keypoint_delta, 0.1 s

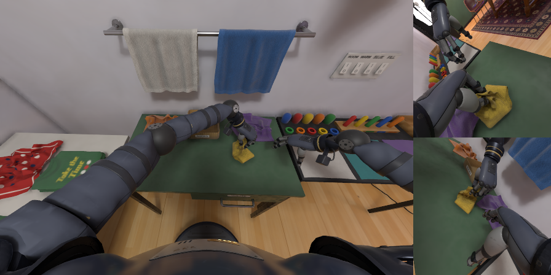R 350 523 313, 0 100 0, -62 0 79, 96, tips 15 -12 123, 21 106 124, 4 107 126, -13 107 122, -28 104 102. L 188 568 393, 0 100 0, -94 0 34, 1, tips 15 -36 125, 22 -52 126, 4 -51 126, -13 -47 122, -28 -49 109. Base. Head 0 52. Camera 1456, 0 79 62, 100 0 0

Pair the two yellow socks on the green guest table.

R500500500t500500501i500499500m500500500r500500499l500500500 L511511496505500499496500502t505463481i497523490m501510494r500500500l501499500 B500500500 E501500
